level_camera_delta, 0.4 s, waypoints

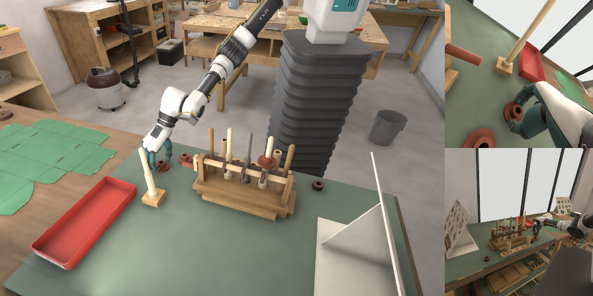R -207 570 594, -1 100 0, -64 0 -77, 37, tips 15 21 124, 24 73 125, 7 73 125, -10 41 62, -21 40 56. Base. Camera 607, 0 65 76, 100 -1 0

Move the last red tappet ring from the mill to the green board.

R499495499500500500501t500500500i500500500m500500500r500499503l500500504 B500500500
